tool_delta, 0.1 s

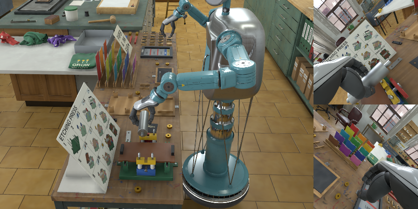R 76 739 2055, 0 100 0, -100 0 4, 27, tips 14 26 124, 21 68 125, 4 68 125. L -55 774 1098, 0 100 0, 100 0 -3, 34, tips 15 -22 124, 23 -71 126, 6 -71 125. Base. Camera 949, 0 53 85, 100 0 0

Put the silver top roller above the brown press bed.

R500500500500500500501t500500500i500500500m500500500 L454513512500500500485t502472491i498516496m500515495
